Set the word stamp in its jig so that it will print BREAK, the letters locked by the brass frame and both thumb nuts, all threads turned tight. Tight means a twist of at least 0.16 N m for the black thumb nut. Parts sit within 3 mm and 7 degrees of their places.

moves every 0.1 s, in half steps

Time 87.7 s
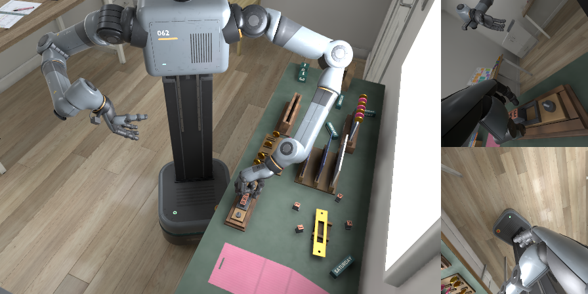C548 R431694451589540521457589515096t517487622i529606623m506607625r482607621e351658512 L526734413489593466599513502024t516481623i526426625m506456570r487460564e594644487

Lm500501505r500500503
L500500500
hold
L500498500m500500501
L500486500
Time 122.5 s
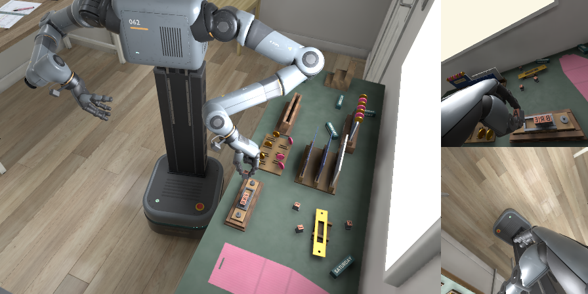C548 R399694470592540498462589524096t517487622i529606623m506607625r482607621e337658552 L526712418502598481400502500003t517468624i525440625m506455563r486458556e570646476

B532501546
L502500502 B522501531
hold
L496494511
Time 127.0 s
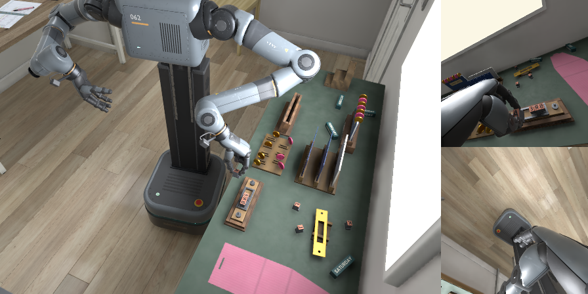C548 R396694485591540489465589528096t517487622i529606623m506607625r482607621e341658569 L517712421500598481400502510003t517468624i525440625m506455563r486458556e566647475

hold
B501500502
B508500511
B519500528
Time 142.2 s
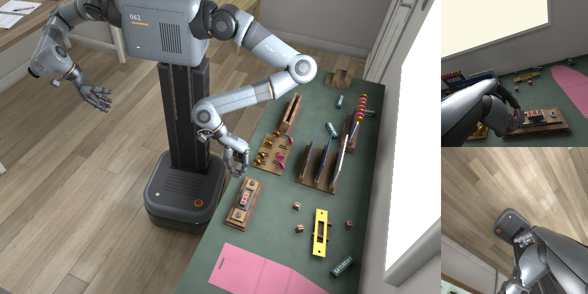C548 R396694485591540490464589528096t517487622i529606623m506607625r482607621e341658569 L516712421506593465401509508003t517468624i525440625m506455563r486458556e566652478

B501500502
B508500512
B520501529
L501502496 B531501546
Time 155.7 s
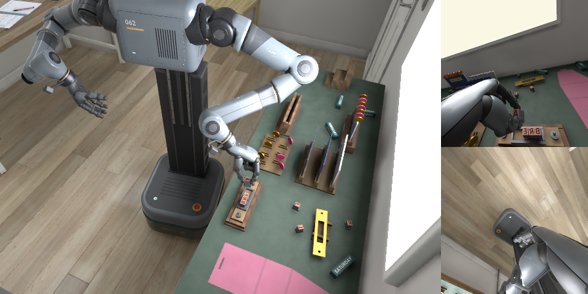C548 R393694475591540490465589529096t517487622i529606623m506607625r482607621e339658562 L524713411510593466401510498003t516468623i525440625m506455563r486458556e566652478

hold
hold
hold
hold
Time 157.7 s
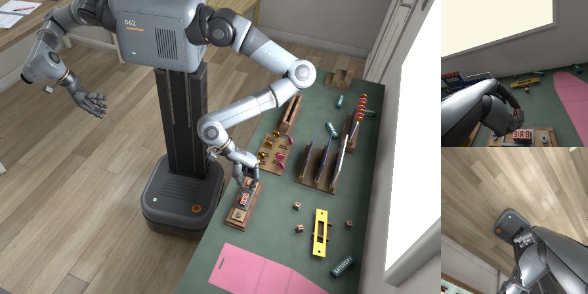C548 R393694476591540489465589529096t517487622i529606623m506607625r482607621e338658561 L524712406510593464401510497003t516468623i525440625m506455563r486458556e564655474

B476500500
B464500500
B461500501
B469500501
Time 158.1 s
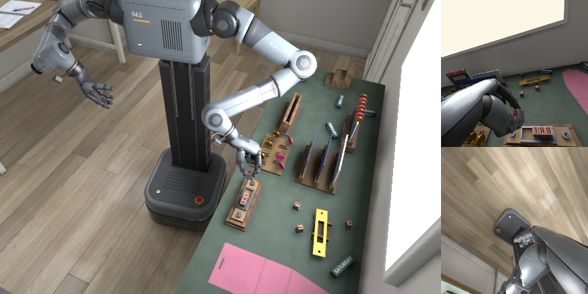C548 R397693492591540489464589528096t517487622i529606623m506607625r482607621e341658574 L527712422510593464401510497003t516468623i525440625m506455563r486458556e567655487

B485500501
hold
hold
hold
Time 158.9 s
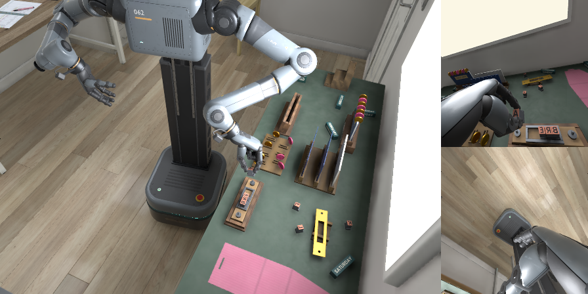C548 R397694493591540489464589528096t517487622i529606623m506607625r482607621e342658577 L528712423510593464401510497003t516468623i525440625m506455563r486458556e568655491

hold
hold
L503496514
L507496523502500502500
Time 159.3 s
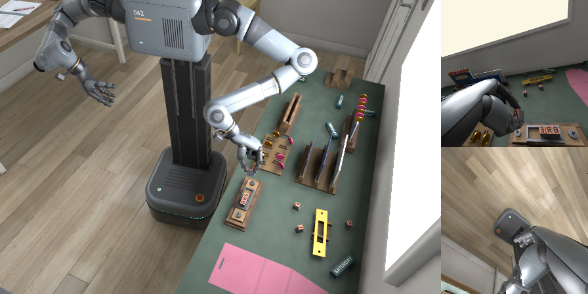C548 R397694493591540489465589528096t517487622i529606623m506607625r482607621e342658577 L528712424510593464400510497003t516468623i525440625m506455563r486458556e568654491

L508498527
L508502525502498498500
L506502515
hold
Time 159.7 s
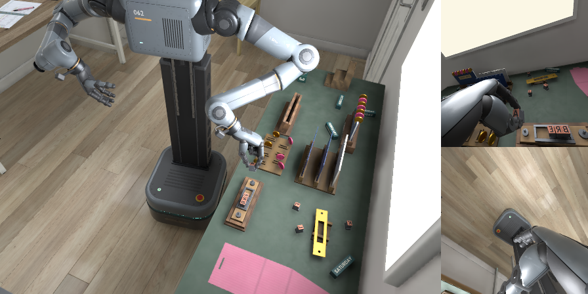C548 R397694493591540489465589528096t517487622i529606623m506607625r482607621e342658577 L530712429511593465401510497003t516468623i525440625m506455563r486458556e570652494

hold
hold
B504500500
B517500500
B531500500
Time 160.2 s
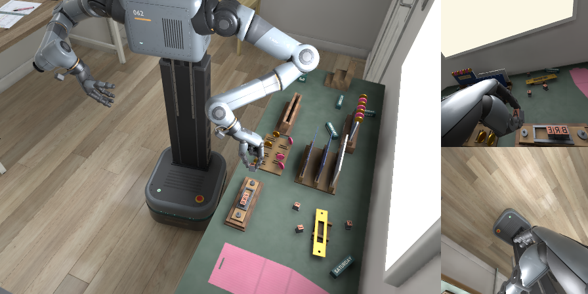C548 R396693491591540489464589528096t517487622i529606623m506607625r482607621e341658574 L529712427511593465401510496003t516468623i525440625m506455563r486458556e569652491

B539500500
B536500500
B523500500
hold
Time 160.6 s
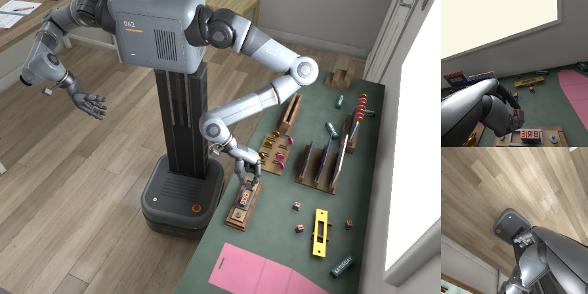C548 R393694474591540490465589529096t517487622i529606623m506607625r482607621e338658560 L526713410511593466401511496003t516468623i525440625m506455563r486458556e566652477

hold
Lt505484495
hold
hold
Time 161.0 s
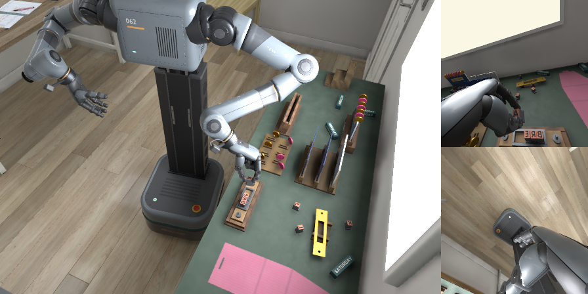C548 R393693477591540489464589528096t517487622i529606623m506607625r482607621e338658561 L526712413511593465401510496003t517468624i525440625m506455563r486458556e566652477

hold
hold
hold
hold
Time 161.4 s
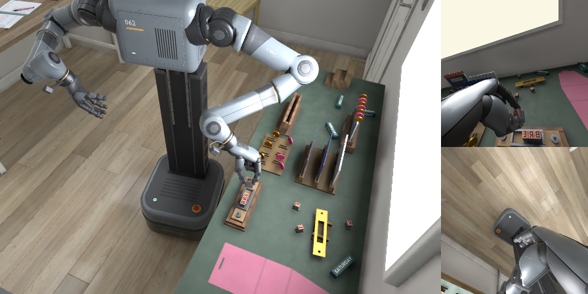C548 R393693476591540489464589528096t517487622i529606623m506607625r482607621e338658560 L526712412511593465401510496003t518468624i525440625m506455563r486458556e566652477

hold
L497500486
L495498477500500502500
L494498475
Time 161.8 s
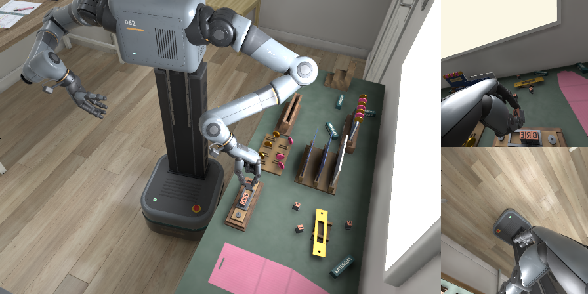C548 R393694476591540489464589528096t517487622i529606623m506607625r482607621e338658560 L525712409511593465401510496003t518468624i525440625m506455563r486458556e565653476

L495502477498500500500
L496502484
L499502494498500500500
Lt503484495
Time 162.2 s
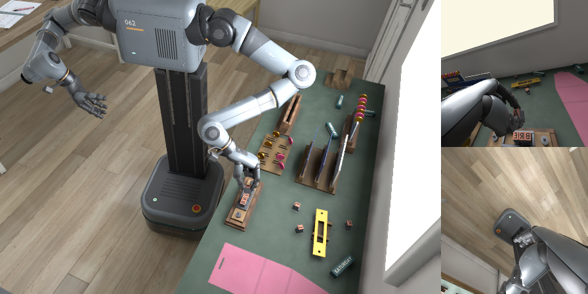C548 R393694476591540489465589528096t517487622i529606623m506607625r482607621e338658560 L525712406510593464401510496003t518468624i525440625m506455563r486458556e564655474

hold
B499500500
B490500500
B475500500
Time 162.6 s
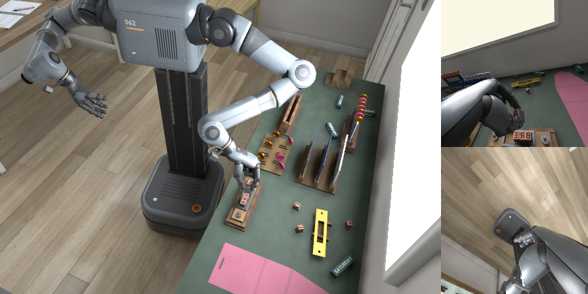C548 R393694477591540490465589529096t517487622i529606623m506607625r482607621e339658562 L525713407510593465401510496003t517468624i525440625m506455563r486458556e564655476

B463500500
B461500500
B470500500
B485500500
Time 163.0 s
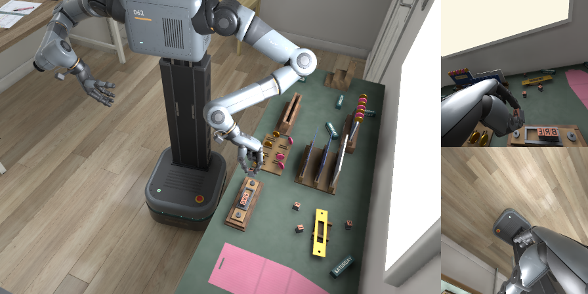C548 R397693495591540489464589528096t517487622i529606623m506607625r482607621e342658577 L529711424510593463400509496003t517468624i525440625m506455563r486458556e568655491

hold
hold
hold
L502496508
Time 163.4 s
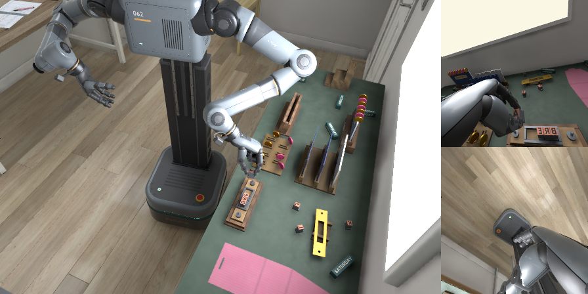C548 R397694492591540490465589529096t517487622i529606623m506607625r482607621e342658577 L528713422510593465401510496003t517468624i525440625m506455563r486458556e568655491

hold
hold
hold
L501500506502500500500
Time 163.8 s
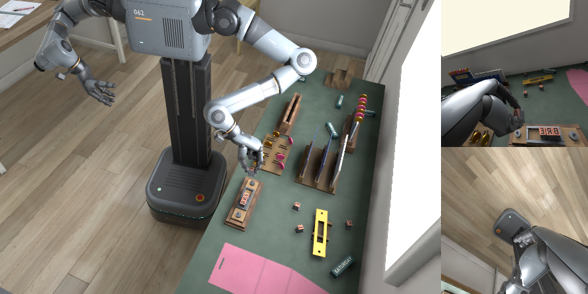C548 R397694493591540489465589528096t517487622i529606623m506607625r482607621e342658578 L529712423510593464401509496003t517468624i525440625m506455563r486458556e568655492

L504496519504500501500
L508498527502500500500t502484495
L508502525
L503504514
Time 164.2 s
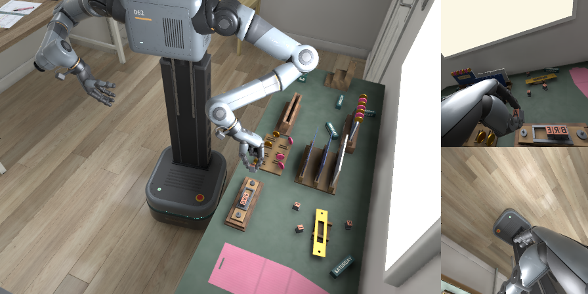C548 R397694494591540489465589528096t517487622i529606623m506607625r482607621e342658578 L530712428510593465401510497003t516468623i525440625m506455563r486458556e570653494

hold
L500500500
hold
B501500500
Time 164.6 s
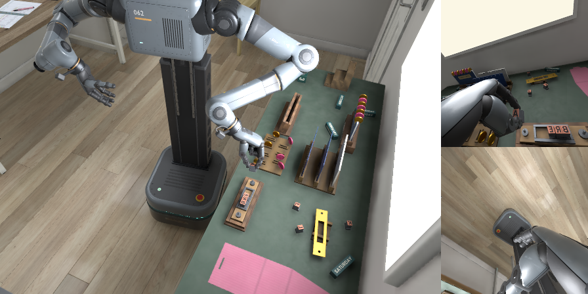C548 R397694493591540489465589528096t517487622i529606623m506607625r482607621e342658578 L530712428510593466401510497003t516468623i525440625m506455563r486458556e570653495

B510500500
B525500500
B537500500
B539500500
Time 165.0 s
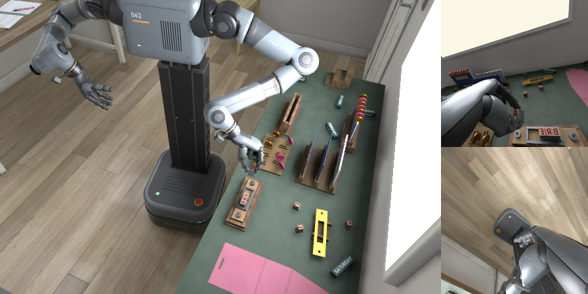C548 R395693485591540489464589528096t517487622i529606623m506607625r482607621e340658568 L528712420510593465401510497003t516468623i525440625m506455563r486458556e568653485

B530500500
B515500500
hold
hold
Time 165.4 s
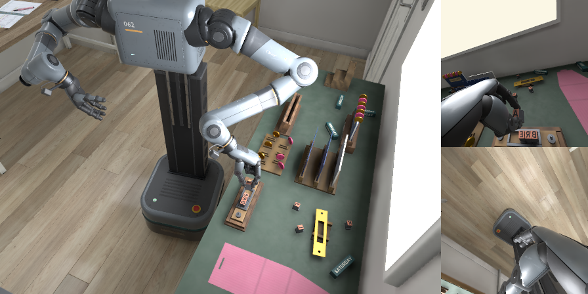C548 R393694475591540490465589529096t517487622i529606623m506607625r482607621e338658560 L526713410510593466401510496003t516468623i525440625m506455563r486458556e566653477

hold
hold
hold
hold
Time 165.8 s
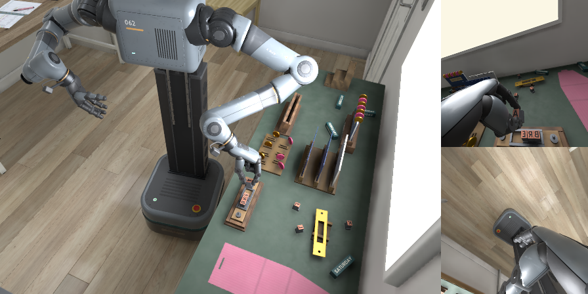C548 R393694476591540489465589529096t517487622i529606623m506607625r482607621e338658560 L526713411510593466401510497003t516468623i525440625m506455563r486458556e566653478

Lt505484495
hold
hold
L497500486
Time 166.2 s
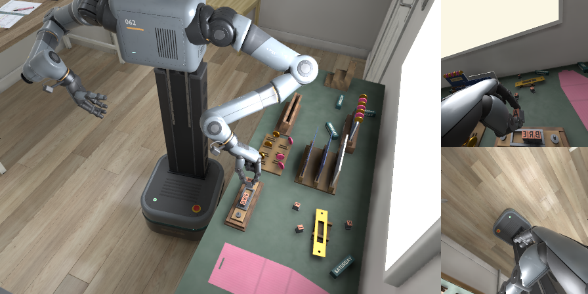C548 R393694476591540489464589528096t517487622i529606623m506607625r482607621e338658560 L526712412510593465401510497003t517468624i525440625m506455563r486458556e566653478

L495498477
L494498475498500500500
L495502479
L497502486498500500500
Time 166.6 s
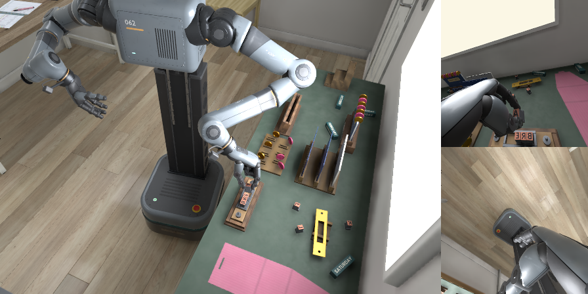C548 R393694476591540489464589528096t517487622i529606623m506607625r482607621e338658560 L525712406510593465401510496003t517468624i525440625m506455563r486458556e564655475

hold
hold
hold
B499500500
B490500500
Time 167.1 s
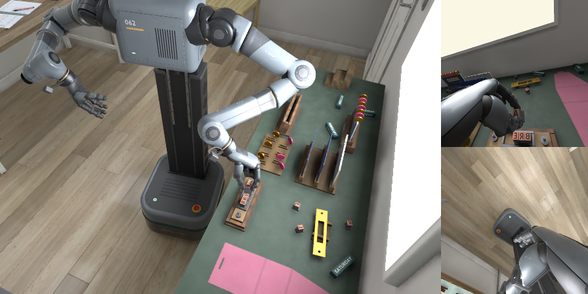C548 R393694476591540489465589528096t517487622i529606623m506607625r482607621e338658561 L525712406510593464401509496003t517468624i525440625m506455563r486458556e564656475

B475500500
B464500500
B462500500
B469500500
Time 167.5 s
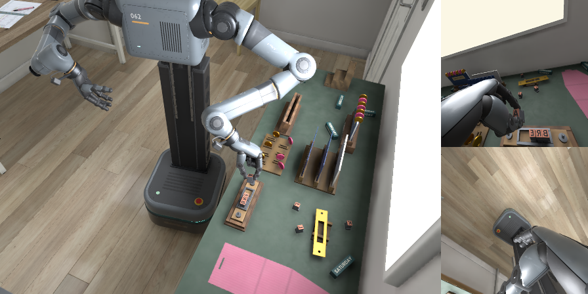C548 R396693490591540489464589528096t517487622i529606623m506607625r482607621e341658574 L528712419510593464401509496003t517468624i525440625m506455563r486458556e567656488

B485500500
hold
hold
hold
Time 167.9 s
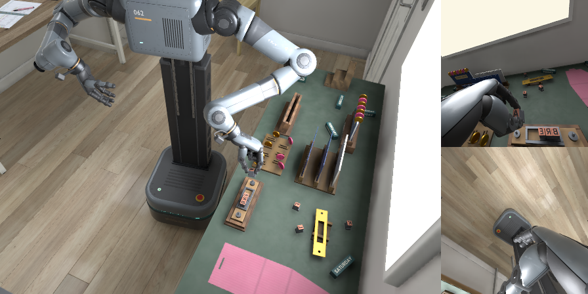C548 R397694492591540489465589529096t517487622i529606623m506607625r482607621e342658577 L529713422510593465401510496003t517468624i525440625m506455563r486458556e568656492

hold
hold
hold
hold
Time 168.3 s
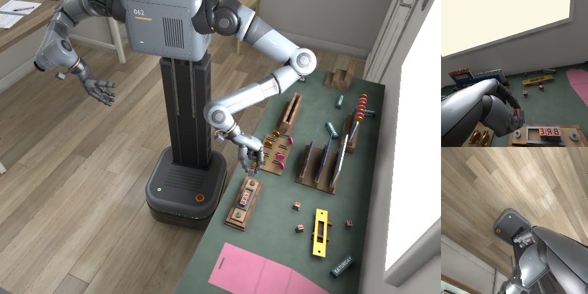C548 R397693494591540489464589528096t517487622i529606623m506607625r482607621e342658577 L529712423510593464401509496003t517468624i525440625m506455563r486458556e568656492

hold
hold
L503496514
L506494525502500500500
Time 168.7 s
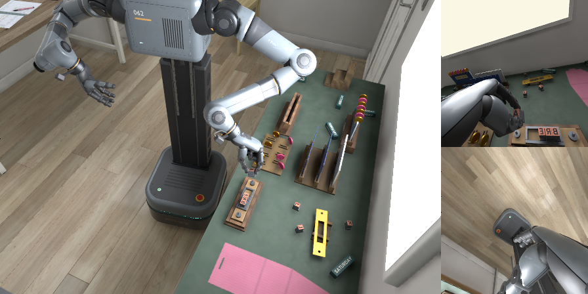C548 R397694493591540489465589528096t517487622i529606623m506607625r482607621e342658577 L529712423510593464401509496003t517468624i525440625m506455563r486458556e568655492

L506498527
L506504525
L504504516
hold
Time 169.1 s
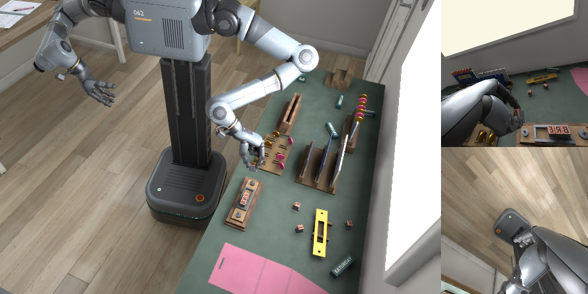C548 R397694493591540489465589528096t517487622i529606623m506607625r482607621e342658577 L530712429510593465401510497003t517468624i525440625m506455563r486458556e570654495

hold
hold
Lt503484495 B504500500
B517500500
